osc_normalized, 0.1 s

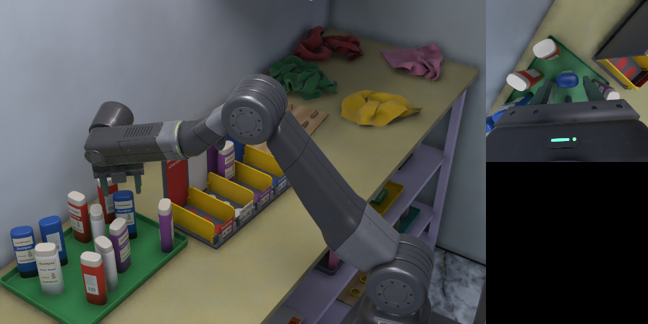R 729 58 150, 17 -20 -97, -75 -66 0, 63. Base. Camera -276 1054 1212, 45 -68 -58, -83 -56 0

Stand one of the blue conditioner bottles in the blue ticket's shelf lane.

[0.001, 0.001, -0.039, 0.000, 0.000, 0.000, -0.14, 0.000, 0.000, 0.000]
